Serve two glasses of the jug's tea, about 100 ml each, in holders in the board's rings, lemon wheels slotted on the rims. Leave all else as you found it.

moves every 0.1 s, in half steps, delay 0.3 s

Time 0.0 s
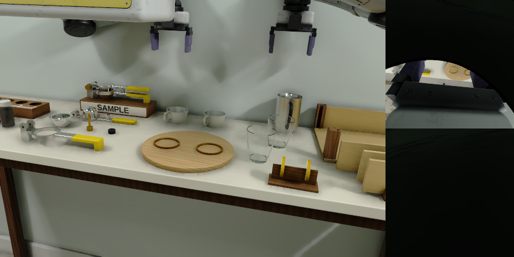C519 R575526484500600500597500476094e604494409 L489529503500600500597500476094e414508521

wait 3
R500502500e498492498 L500502500e498496498
Re498488496 Le496492496
Re498484496 Le494488495
Re498484496 Le494488495
Re496482496 Le495486493
Re496480496 Le493482493
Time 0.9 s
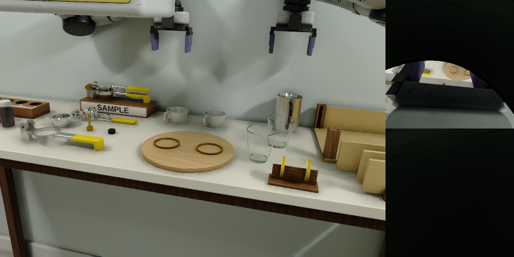C519 R576526484500600500597500476094e604493408 L489529503500600500597500476094e413507521

Re496476496 Le493480493
Re496474496 Le493480491
Re494474495 Le493478491
Re494474495 Le493476491
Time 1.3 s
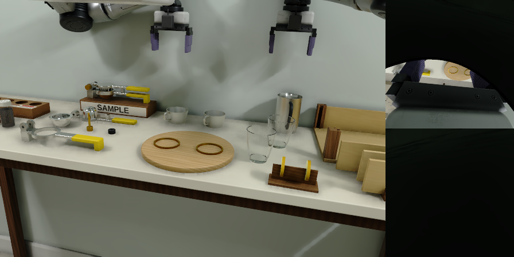C519 R576526484500600500597500476094e603489407 L489529502500600500597500476094e412504520

Re494474495 Le493476491
Re494476497 Le493476489
Re492476497 Le493476489
Re492474497 Le495474489
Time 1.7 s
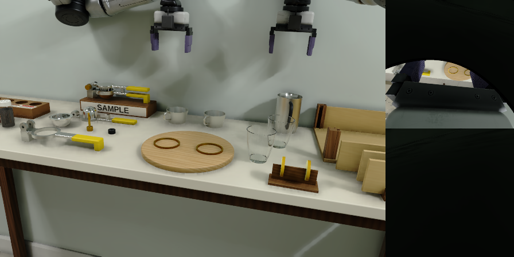C519 R576526484500600500597500476094e602484407 L489529503500600500597500476094e411499518

Re492474497 Le495474489
Re492474497 Le495474489
Re492476499 Le495472489
Re492476499 Le497472490
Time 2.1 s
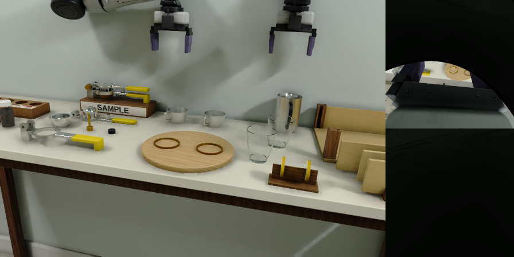C519 R576526484500600500597500476094e601478406 L489530503500600500597500476094e409494516

Re492476499 Le497472490
Re490476499 Le497474490
Re490478499 Le497474490
R500498500e492480499 Le499478492
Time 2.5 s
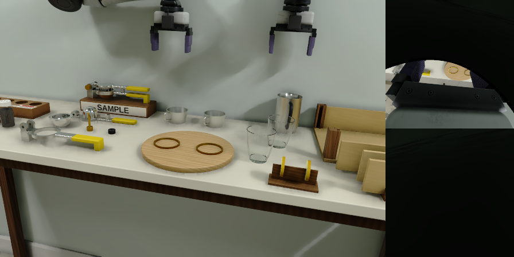C519 R576526484500600500597500476094e599473406 L489530503500600500597500476094e409488513

Re494486499 L500498500e501482494
Re496490500 L500498500e501488494
Le500490496
hold
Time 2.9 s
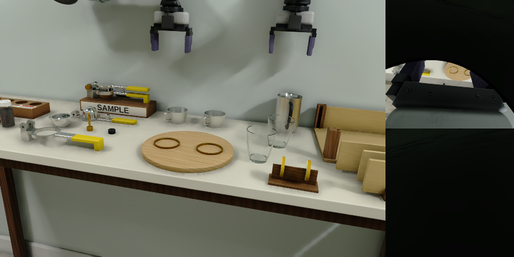C519 R576526484500600500597500476094e597469406 L489530503500600500597500476094e408482511

L500498500
hold
hold
hold
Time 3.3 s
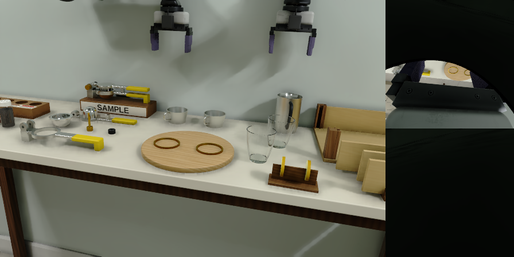C519 R575526484500600500597500476094e596467406 L489530503500600500597500476094e408480510

B500497500
B500487500
B500474500
B500460499
B500449499
B500441499
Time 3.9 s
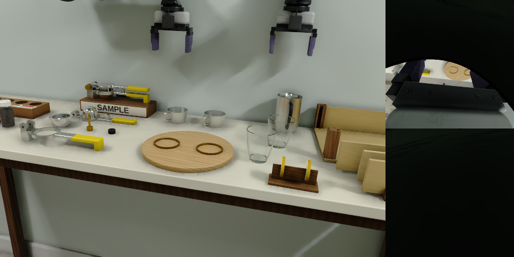C519 R577526483500600500597500476094e598467405 L490529502500600500597500476094e410480510

B500437499
B500437499
B500440499
B500446499
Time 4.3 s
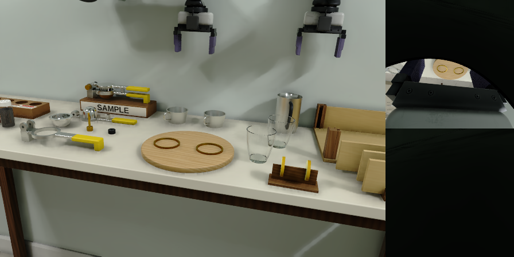C519 R597526478500600500597500476094e618467400 L511529497500600500597500476094e430480505

B501454499
B501466499
B500480500
hold
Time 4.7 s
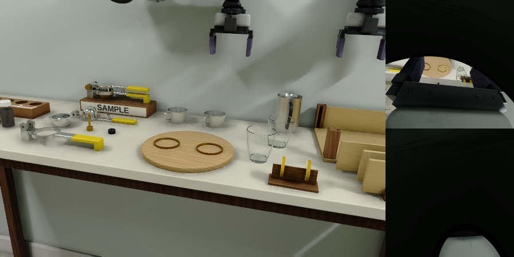C519 R623526472500600500597500476094e643467394 L537529491500600500597500476094e455480499

hold
hold
hold
hold
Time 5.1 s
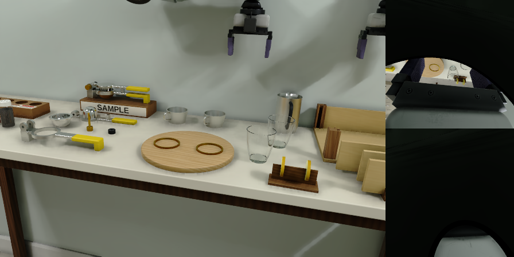C519 R633526469500600500597500476094e653467391 L547529488500600500597500476094e465480497

hold
R493502493 L490502497
R480504482500498500500 L475502493500502500500
R458508461500496500500 L443506486500504500500
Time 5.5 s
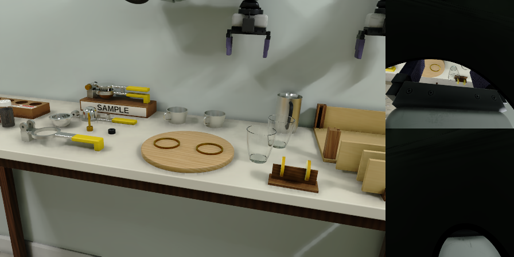C519 R632526469500600500597500476094e652467391 L546529489500600500597500476094e464480497

R436512443500494500500 L413510483500506500500
R421518429500492500500 L396512477500508500500
R418518425500492500500 L392512474500508500500
R420516425500492500500 L392512474500508500500e397488489
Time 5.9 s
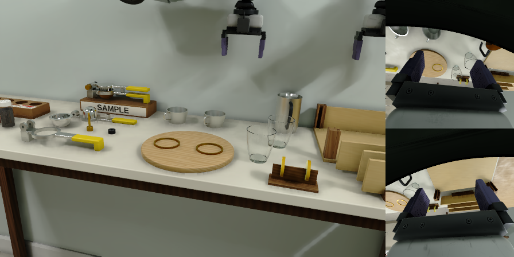C519 R628527465500600500597500477094e652466389 L540530487500600500597500474094e459481497

R420516425500492502500 L392512474500508502500e397482485
R418518425500492502500 L392512474500508502500e398478479
R418518425500492500500 L392512474500508500500
R418516425498492500500 L390512474500510500500
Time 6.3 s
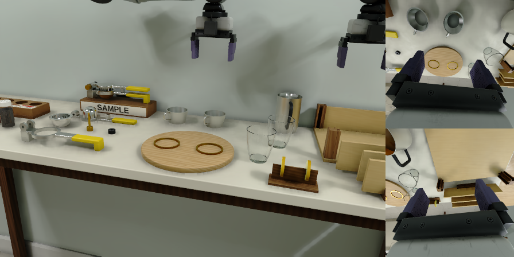C519 R611530450501600500598499483094e651466381 L518532482501600500595500469094e437480495

R419516427498492500500 L394512475500508502500
R429514434500494500500 L414510481500506500500
R441512445500494500500 L435508485500506500500
R465508466 L465504492
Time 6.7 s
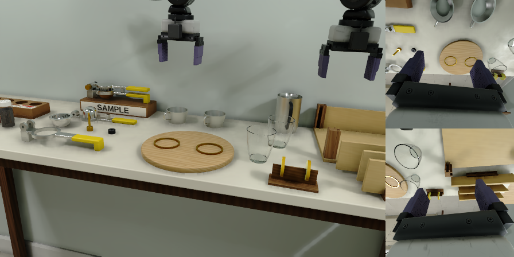C519 R593534434500600500599500489094e647471375 L494535477500600500593500462094e415475489

R485504486 L488502499
hold
L500500500
hold
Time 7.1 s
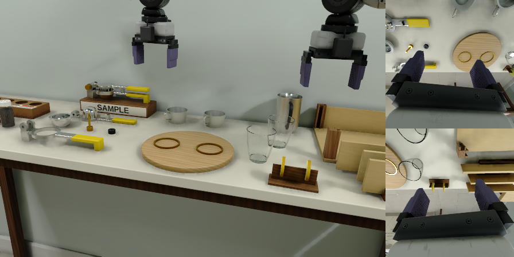C519 R581537422500600500600500493094e641477369 L480536473500600501591500459094e401470483

hold
E502500
E515503
E541507
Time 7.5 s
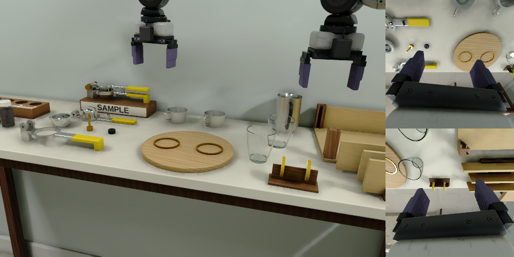C519 R580537422500600500600500493094e641477369 L480536473500600500591500459094e401470482

E575513
E607519
E633523
E648526
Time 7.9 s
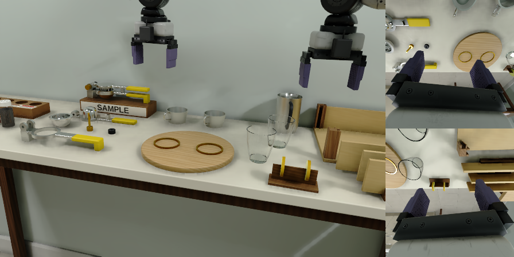C519 R580537422500600500600500493094e641477369 L480536473500600500591500459094e401470482

E651526
E642525
E623521
E593516
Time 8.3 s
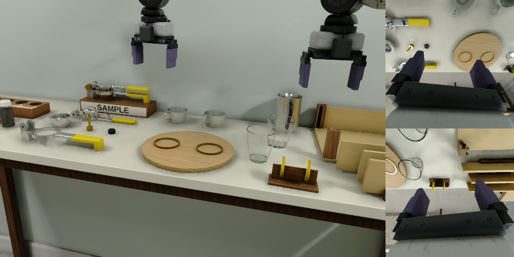C519 R580537422500600500600500493094e641477369 L480536473500600500591500459094e401470483

E558510
hold
hold
hold
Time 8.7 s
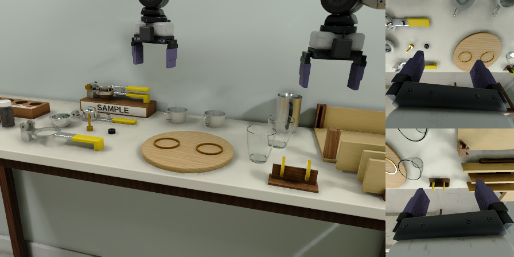C519 R580537422500600500600500493094e641477369 L480536473500600500591500459094e401470483

hold
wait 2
L511500503500500500494
L526502506
L557512513e554524528
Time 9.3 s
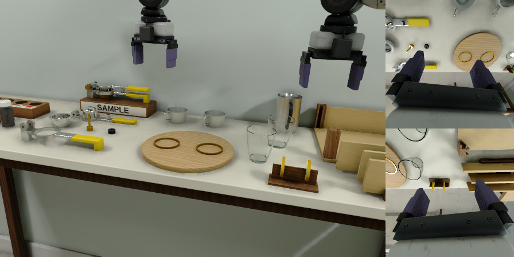C519 R580537422500600500600500493094e641477369 L480536473500600500591500459094e401470483

L583526518
L595544524500498500500
L590562521
L583572518
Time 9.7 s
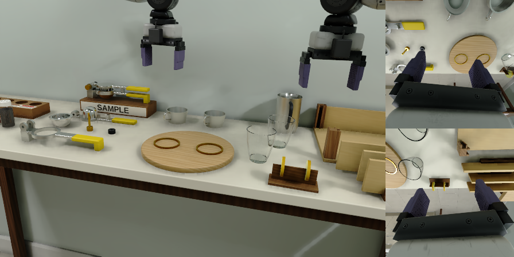C519 R580537422500600500600500493094e641477369 L488538475500600500591500459088e407473485

L583574518500500498500
L583576518e590536498
L581574519
L564558517
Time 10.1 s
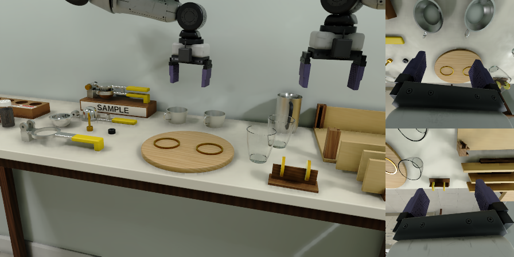C519 R580537422500600500600500493094e641477369 L507552480500600500592500460088e426483488

L544540510500500500500
L520520505
L507506502
hold
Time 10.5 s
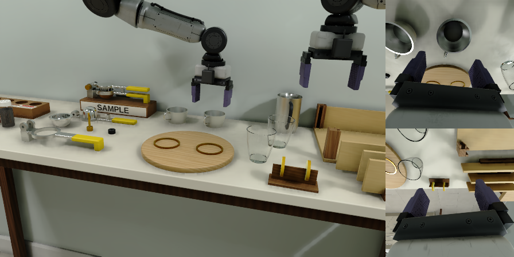C519 R581537422500600500600500493094e641477369 L522566483500600500592500460088e444490487

hold
hold
hold
hold
L498500500
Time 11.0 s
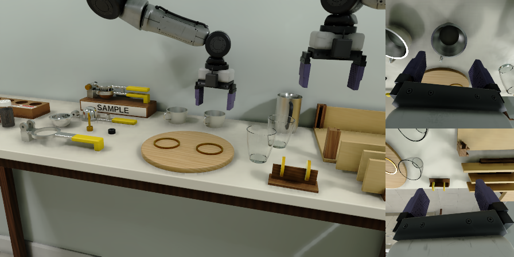C519 R580537422500600500600500493094e641477369 L524567483500600500592500460088e448491486

hold
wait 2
L502504508
L502512516
L505522528
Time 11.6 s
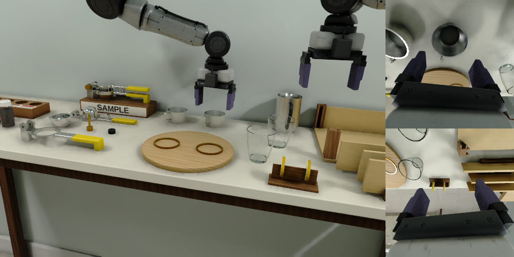C519 R580537422500600500600500493094e641477369 L524567484500600500592500460088e448491486

L506532532
L506538523
L502538510500500500474
L500528500
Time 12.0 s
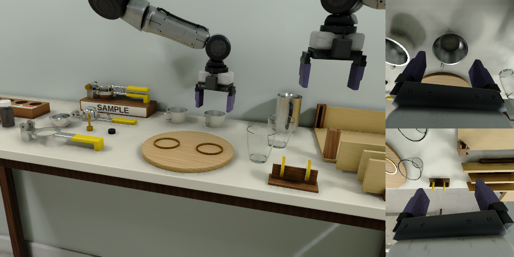C519 R580537422500600500600500493094e641477369 L524571488500600500592500460088e449491486

L500516500
hold
hold
hold
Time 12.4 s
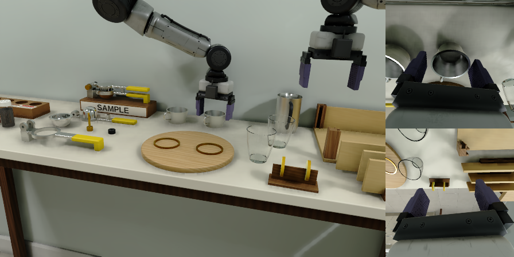C519 R580537422500600500600500493094e641477369 L525577490500600499592500460081e452493485

hold
L500500500500500500492
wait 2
R494502508500500500494 L500484500
R487508522 L499468496
R471530549 L497456486e481486515
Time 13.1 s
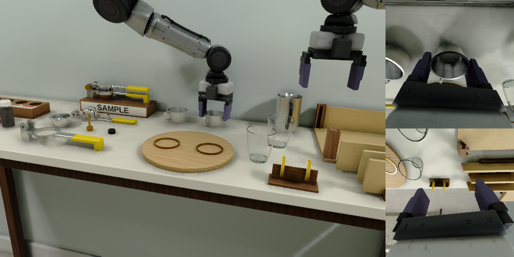C519 R580537422500600500600500493094e641477369 L525578490500600499592500460069e453493484

R460554570 L495454470e481488513
R453568578500498502500 L493468446500502500500
R456570573 L494488425500504500500
R464564563 L492500403500504500500
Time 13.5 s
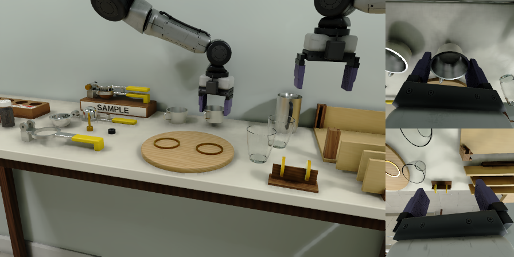C519 R578539427500600500600500493090e637483372 L525572488500600500592500460069e450492486

R468554551 L492500393500504500500e492524469
R481532532 L491500389500506500500e496524466
R495512512 L490500387e499528461
R502502500 L492500386498504500500e500530457
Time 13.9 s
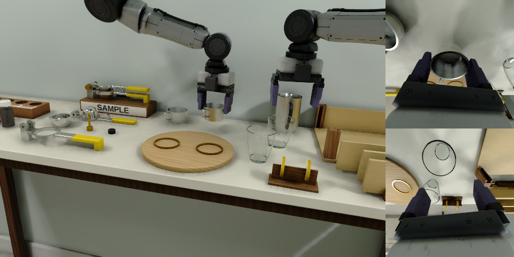C519 R568554442499600500600500494088e624498383 L523568474500600500591500458069e447494483

L491500391498506500500e503528456
L492498403e506524459
L494498417500504500500
L496500450
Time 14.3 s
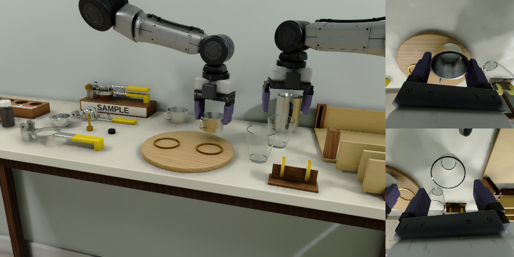C519 R566558446500600500600500493088e620501386 L521568450500600500589500455069e447500475

L497500480
L500500498
hold
hold
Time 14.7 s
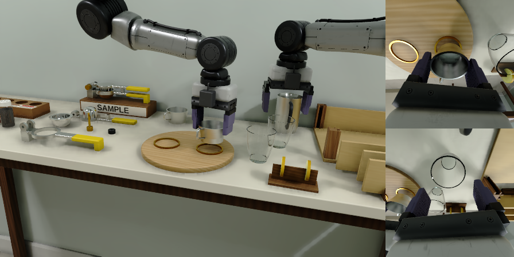C519 R566558446500600500600500493088e620500386 L520568432500600500588500452069e448504467

hold
R500504506 L499500502
R501510514
R501522522 L495500505
